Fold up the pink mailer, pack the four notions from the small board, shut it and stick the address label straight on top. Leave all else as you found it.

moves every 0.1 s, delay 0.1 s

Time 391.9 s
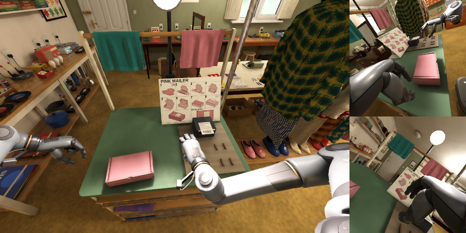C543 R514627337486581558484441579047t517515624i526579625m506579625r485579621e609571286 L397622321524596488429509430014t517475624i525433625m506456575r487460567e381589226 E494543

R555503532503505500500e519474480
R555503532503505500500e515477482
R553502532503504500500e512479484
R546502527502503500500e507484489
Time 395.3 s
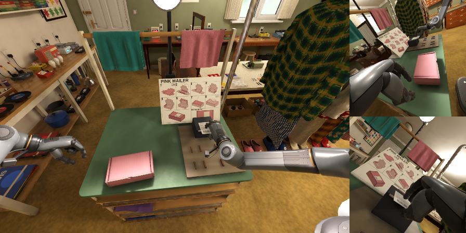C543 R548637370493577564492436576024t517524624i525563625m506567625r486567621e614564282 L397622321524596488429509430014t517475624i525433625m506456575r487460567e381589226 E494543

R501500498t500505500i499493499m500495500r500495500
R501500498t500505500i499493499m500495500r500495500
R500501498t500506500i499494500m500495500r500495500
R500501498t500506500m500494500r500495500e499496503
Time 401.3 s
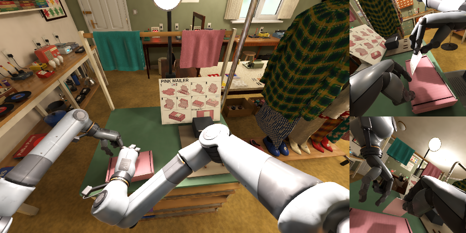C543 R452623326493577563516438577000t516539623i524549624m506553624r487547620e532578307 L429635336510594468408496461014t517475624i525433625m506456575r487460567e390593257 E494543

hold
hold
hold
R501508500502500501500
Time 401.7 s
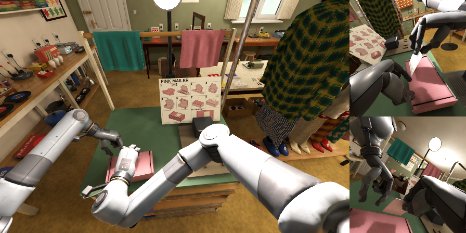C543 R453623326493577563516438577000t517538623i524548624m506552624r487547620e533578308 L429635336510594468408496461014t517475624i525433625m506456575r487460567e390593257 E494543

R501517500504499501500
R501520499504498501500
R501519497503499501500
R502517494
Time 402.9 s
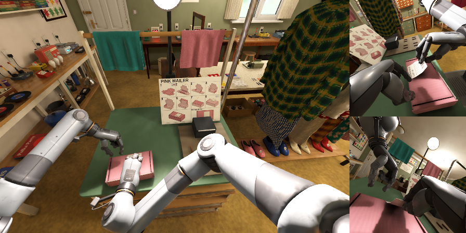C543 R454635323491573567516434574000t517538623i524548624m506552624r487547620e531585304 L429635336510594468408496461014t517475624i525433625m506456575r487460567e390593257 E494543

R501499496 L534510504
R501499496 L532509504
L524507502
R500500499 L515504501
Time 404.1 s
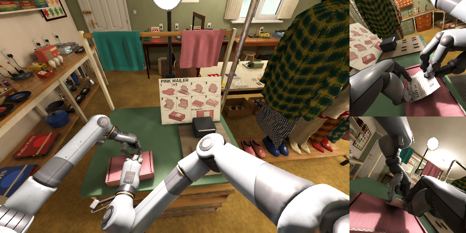C543 R454635321491573567516434574000t517538623i524548624m506552624r487547620e531584303 L449642337510594468408496461014t517475624i525433625m506456575r487460567e397599260 E494543

hold
Rt502512496i500496499 L499507498
Rt502513495i500494498
Rt502514495i499493497m500496498 L500507498
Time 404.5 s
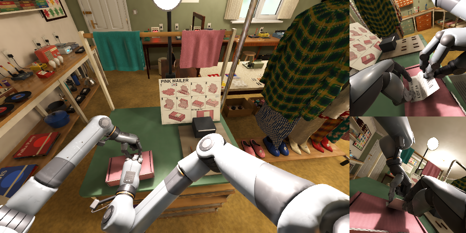C543 R454635322491573567516434574000t517538623i524549625m506552624r487547620e531584304 L449642337509594468408496461014t518474623i525433625m506456575r487460567e397599261 E494543

Rm500495498
Ri499491496 L500506498t498500500
L500505498t497500500
hold
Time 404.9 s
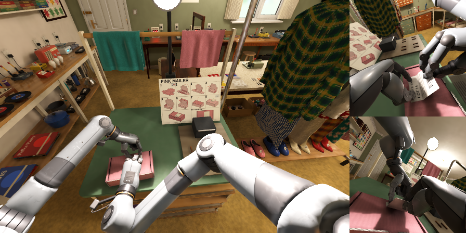C543 R454635322491573567516434574000t517539623i524549624m506552624r487547620e531584304 L449642337509594468408496461014t518475623i525433625m506456575r487460567e397599261 E494543

hold
L499504499
hold
hold
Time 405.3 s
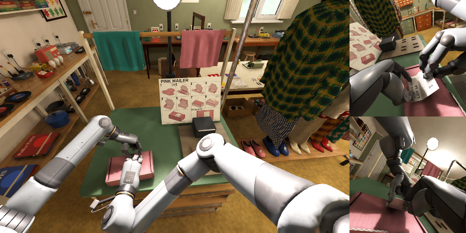C543 R454635322491573568516434574000t517539623i524549624m506552624r487547620e531584304 L449642337509594468408496461014t517475623i525433625m506456575r487460567e397599261 E494543

L500505499499500500500
L500505499499500502500t497500501
hold
L499505499500500501500
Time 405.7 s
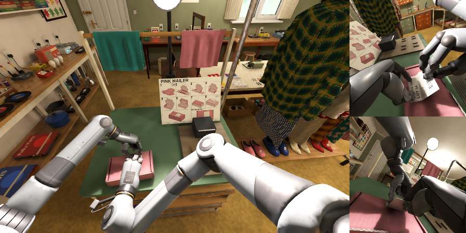C543 R454635322491573568516434574000t517539623i524549624m506552624r487547620e531584304 L449642337507594467408494461014t517475624i525433625m506456575r487460567e397599261 E494543

hold
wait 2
Lt498501499
hold
hold
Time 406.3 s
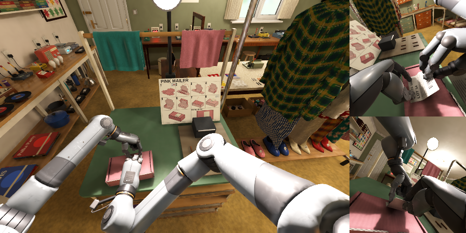C543 R454635322491573568516434574000t517539623i524549624m506552624r487547620e530584304 L449642337507594467408493461013t517474624i525433625m506456575r487460567e397599261 E494543

Li500499500
hold
hold
hold
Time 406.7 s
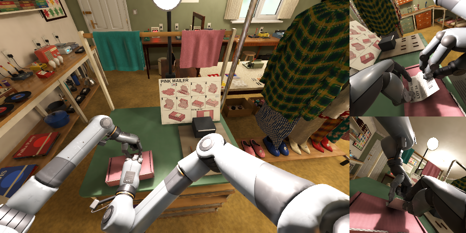C543 R454635322491573568516434574000t517539623i524549624m506552624r487547620e531584304 L449642337507594467408494461014t517475623i525433625m506456575r487460567e397599261 E494543

Rt501507498i500496499m500497499
Rt500501500i500499500m500499500
Rt500499500i500501500m500501500r500501500 L499506499
Rt500498500i500504501m500502500r500502500 Li500499500
Rt500498500i500504500m500503500r500503500
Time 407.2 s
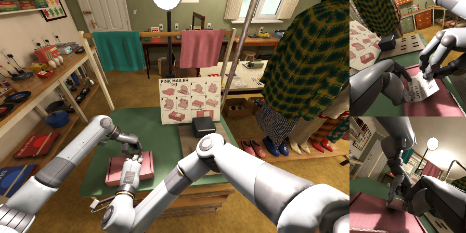C543 R454635322491573568516434574000t516538624i524550625m506553624r487547620e531584304 L449642337507594467408494461014t517475623i525433625m506456575r487460567e397599261 E494543

Rt500499499i501508501m500504500r500504500
Rt501492499i501513501m500509500r499514501 Lt499500500
Rt501486499i502518501m500513500r498518501 Lt500496499i500504499m500500499r500500499
Rt501485499r499514501 Lt501492498i500508498m500500497r500500497
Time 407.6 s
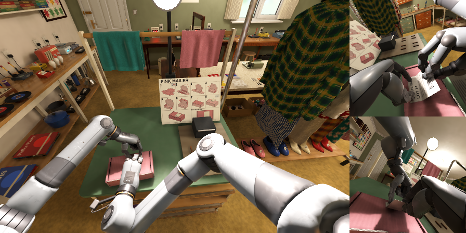C543 R454635322491573568516434573006t516533623i524554626m506557624r487553620e531584304 L449642337507594467408493461014t517475623i525433625m506456575r487460567e397599261 E494543

Rt502488500i501509499r499509500 Lt501489498i499510498
Lt500490498m500500497r500500497
Lm500500497r500500497
Rt501500500 Lt499497500i500498501m500500497r500500497
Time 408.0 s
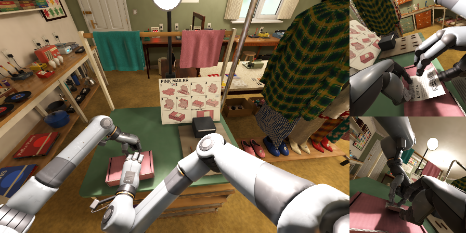C543 R454635322491573568516434573034t517518623i525568625m506568624r486568621e531584304 L449643336507594467408493461004t518469622i525442623m506456572r487460564e397599261 E494543

Rt500501500 L500505500t499501501i501496501m500500497r500500497
R501498496498498499500t500503500 Lt499503501i501494501m500500497r500500497
R502496490495495497500t500503500 Li501494502r500499499
R504493485492492495500t499504500 Lt498504501i501494502m500500501r500499501
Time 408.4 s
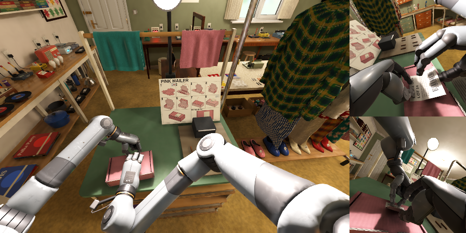C543 R454635321491574567515435574034t518518623i525568625m506568624r485569621e531584304 L449643337507594467408493461003t519468622i525441623m506456568r487460560e397599261 E494543

R504492483491491494500t499503500 Lr500500502
R506490485493493495500t499503500 Lt498505501i501495501m500500504r500500503
R508486486495495497500t499503500e508490507 Lm500500504r500501503
R517482490496496499500e517487510 L499506499r500500503
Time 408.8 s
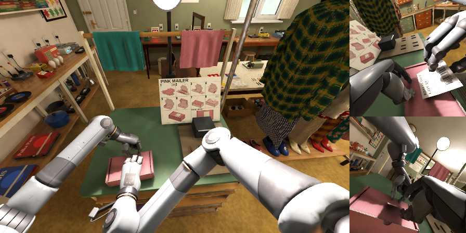C543 R456632314489582557502443582030t517522623i525568625m506568624r485569621e535581307 L449643337507594467408493461006t519469622i525438624m506456569r487459561e397599261 E494543

R530481498496494500500t500501501e534482514 Lm500500502
R545483507495492502500e555473517
R556486515493489504500e576462513
R559488518493488504500e586453503
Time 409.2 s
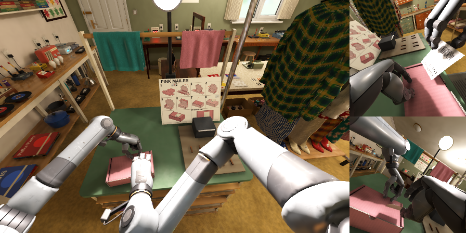C543 R468624312484585550494448585028t517524624i525568625m506568624r485569621e551572313 L449643337507594468408494461006t519469622i525437624m506456573r487459564e397599261 E494543

R558488518493488504500e588447488
R552490516493490503500e580451475
R540492513495492502500e561459471
R530494510496494502500t500499499e540462474 L498506499
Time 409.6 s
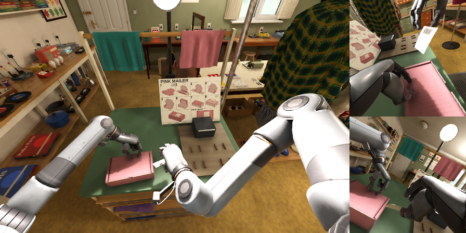C543 R492619318471588537482457588028t517524624i525568625m506568624r485569621e586551309 L449643337507594467408493461007t519470622i525437624m506456573r487459564e397599261 E494543

R525496509496495502500e519453481
R525496509496495501500e514451480
R520496508497496501500e516470479
R512498505498498501500e517491483
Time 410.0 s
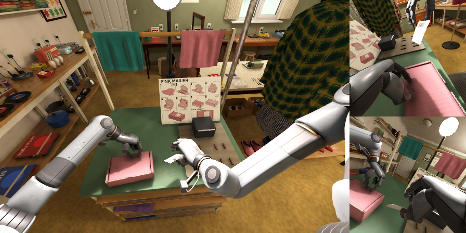C543 R504617322466589529475461589029t517523623i525568625m506568624r485569621e599532299 L449643337507594467408494461007t519470622i525437624m506456573r487459564e397599261 E494543

R506500503499499500500e511500490
R501500502
hold
hold
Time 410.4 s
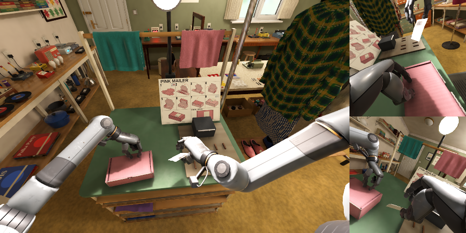C543 R508616323464589527473462589029t517523623i525568625m506568624r485569621e603530294 L449643337507594467408493461007t519470622i525437624m506456573r487459564e397599261 E494543

Rt501500501
hold
hold
R499501502
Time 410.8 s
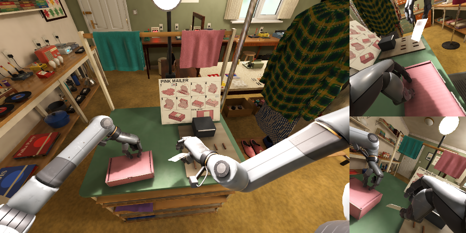C543 R508616323464589527473462589029t517523624i525568625m506568624r485569621e603530294 L449643337507594467408494461007t519470622i525436624m506456573r487459564e397599261 E494543

hold
hold
Rt499500500
hold
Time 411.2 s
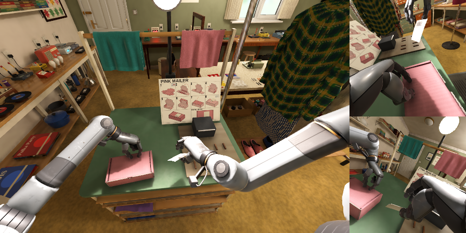C543 R508616323464589527473462589029t517523624i525568625m506568624r485569621e603530294 L449643337507594467408494461007t519470622i525436624m506456573r487459564e397599261 E494543

L498501501499500500500
Rt500500499 L496492504498500499500
R489501501501502500500e490509512 L494487511495500498500
R472501501504506500500e474525530 L492487519493501497500t499502500i500499500m500500502r500501502
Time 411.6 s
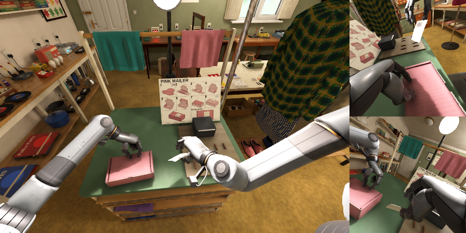C543 R508616323464589527473463589029t517523624i525568625m506568624r485569621e603530294 L449642337508594466408493462011t518473623i525434624m506456573r487459564e397598262 E494543

R461502501506509500500e462540538 L493493517494501497500
R458503501506510501500e458549533 L496498509497500498500
R457502499506510501500e454549527 Lr500500501
R458502498506510501500e448541522 L500499499500500500500
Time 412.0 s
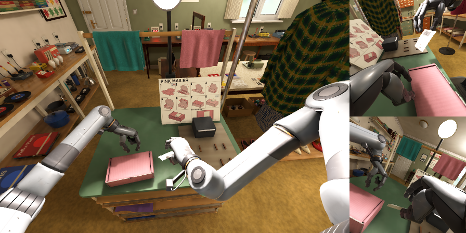C543 R493617323468587537483456588029t517523623i525568625m506568624r485569621e589545307 L446638342511590459407494463013t517475623i525433624m506456575r487460566e400595269 E494543

R460503499506509501500t500500501e445533516
R461506500506508501500e447529510
R462510500505508501500e450529504
R464512500504507501500e453526499 L500500500
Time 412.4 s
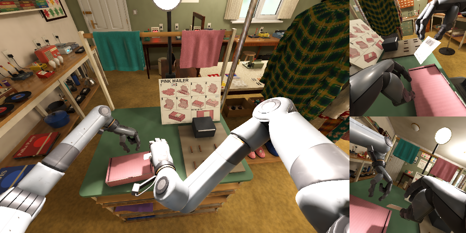C543 R476619324473583548496449586029t517523624i525568625m506568624r485569621e567561315 L446638343511590458407494463014t517475623i525433624m506456575r487460567e400595270 E494543

R465513500504506500500e456524495
R466514500504506500500e459522492
R471512500503505501500e466518491
R479510500502503501500e476511493
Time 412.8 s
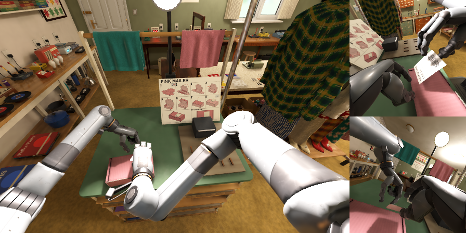C543 R461624325478580556505444582029t517523624i525568625m506568624r485569621e547572313 L446638343511590459407494463014t517475623i525433624m506456575r487460567e400595270 E494543

R489506500502502500500
hold
hold
hold
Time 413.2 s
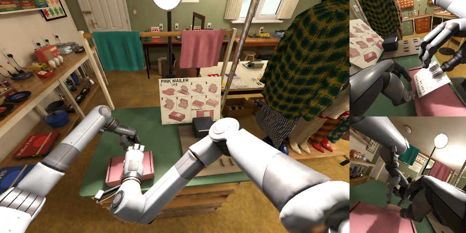C543 R455627325480578559508441581029t517523624i525568625m506568624r485569621e540575311 L446638343511590458407494463014t517475623i525433624m506456575r487460567e400595270 E494543

Rt500500499
hold
hold
R500499499
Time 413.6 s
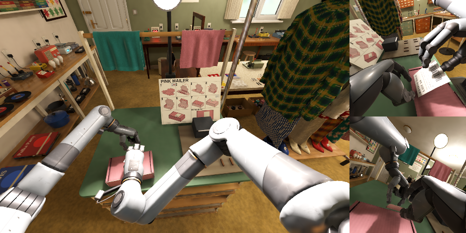C543 R455627325480578559508441581029t517523623i525568625m506568624r485569621e540575311 L446638343511590459407494463014t517475623i525433624m506456575r487460567e400595270 E494543

hold
hold
R500501500
R499507501499499501500t500500501
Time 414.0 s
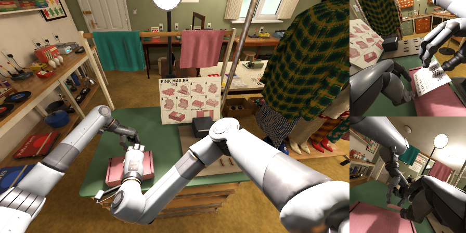C543 R455627325480578559508441581029t517523623i525568625m506568624r485569621e540575311 L446638343511590459407494463014t517475623i525433624m506456575r487460567e400595270 E494543

R499513503498498502500
R500514502
R500514499499499501500
R500513496
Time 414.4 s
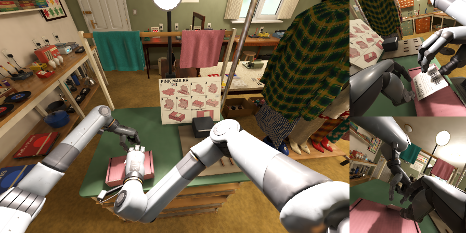C543 R454631325477579557507443582029t517523624i525568625m506568624r485569621e541576310 L446638343511590459407494463014t517475623i525433624m506456575r487460567e400595270 E494543

R501512495
R501512494
R501512494
R501508496e503511495
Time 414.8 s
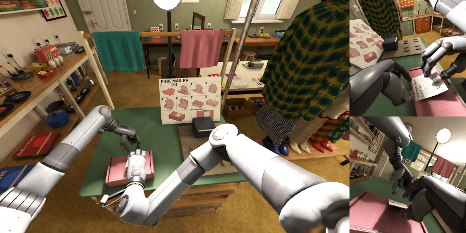C543 R455637323477579557507443582029t517523624i525568625m506568624r485569621e541580309 L446638343511590459407494463014t517475623i525433624m506456575r487460567e400595270 E494543

R501505497e505511495
R501502499e504506498
Rt500499499
hold
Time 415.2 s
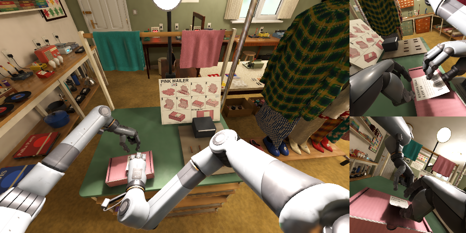C543 R455639322476579556507443582029t517523624i525568625m506568624r485569621e541584307 L446638343511590459407494463014t517475623i525433624m506456575r487460567e400595270 E494543

hold
hold
L505503489503500502500
L510505479507499503500
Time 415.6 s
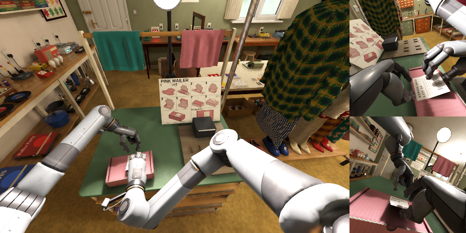C543 R455639322476579556507443582030t517522623i525568625m506568624r485569621e542583307 L446638343511590458407494463014t517475623i525433624m506456575r487460567e400595270 E494543

Rt500501500 L509507479506499502500
L506508486504500501500
L503509493502500501500
Rt499501501 L501507498
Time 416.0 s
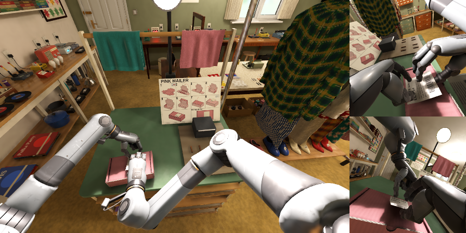C543 R455639322476579557507443582029t517522623i525568625m506568624r485569621e542584307 L450641336508594466408494461014t517475623i525433624m506456575r487460567e397599261 E494543

L500505499
hold
Lt500498500i500501500
L500503500t501494499i500505499m500500498r500500498
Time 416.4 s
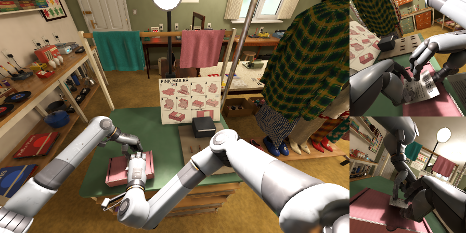C543 R455639322476579557507443582029t517523624i525568625m506568624r485569621e541584307 L450642335507594467408494461013t517475623i525433624m506456575r487460567e396599260 E494543

Lt501490498i499509498m500500497r500500497
L500504500
L501505499t499503501i500495501m500500502r500500502
L500500500500500500500
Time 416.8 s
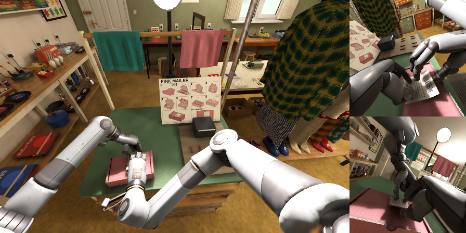C543 R455639322476579557507443582028t516523624i525568625m506568624r485569621e542584307 L450642335507594467408493461004t518469622i525441623m506456572r487460564e397599260 E494543

Rt500500499 Lt498508502
Rt500499499 Lt499505501
Lt499502500
hold
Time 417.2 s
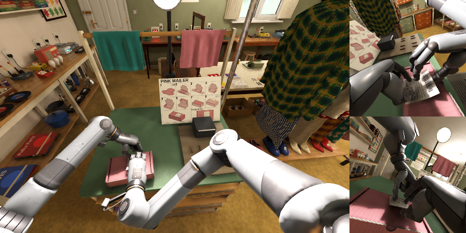C543 R455639322476579556507443582028t516523623i525568625m506568624r485569621e541583307 L449642335507594467408493461014t517475624i525433625m506456575r487460567e396599260 E494543

Rt501499500
hold
L501503500
L501506500
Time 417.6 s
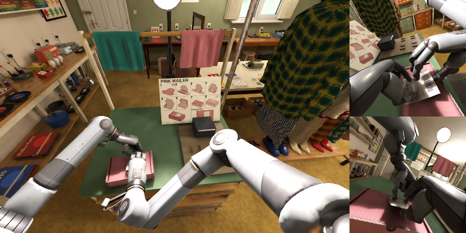C543 R455639322476579557507443582029t517522623i525568625m506568624r485569621e542583307 L449642335507594467408493461014t517475623i525433625m506456575r487460567e396599260 E494543

Rt500500501 L500507499
L500508499499500499500
Lt499498501i500499501
Rt501501500
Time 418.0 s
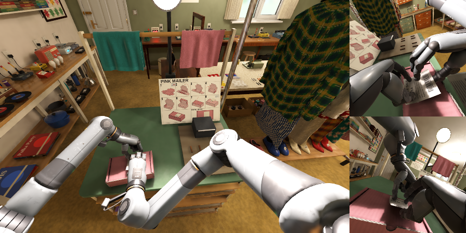C543 R455639323476579557507443582029t517522624i525568625m506568624r485569621e541584308 L450643336507594467408493461015t517477623i525433624m506456575r487460567e397599261 E494543

hold
Lt499498500
Lt499497499i500498500
hold
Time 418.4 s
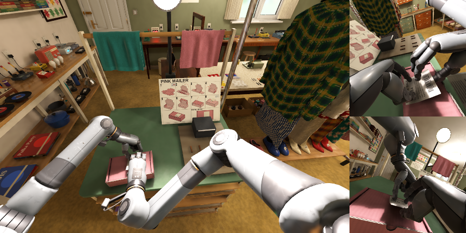C543 R455639322476579557507443582028t517523624i525568625m506568624r485569621e541584308 L450642336507594467408493461015t517476624i525433625m506456575r487460567e397599261 E494543

Rt500499500
hold
hold
L500507499t498496500i500498501
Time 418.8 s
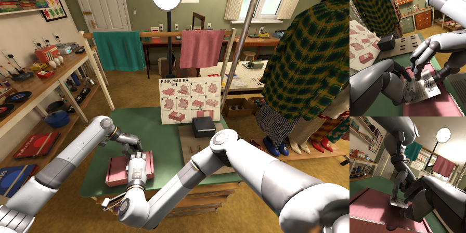C543 R455639322476579557507443582029t517523624i525568625m506568624r485569621e541584308 L450642336507594467408493461015t517476624i525433625m506456575r487460567e397599261 E494543

hold
R500500498
R501500495 Lt498496499
R501500492
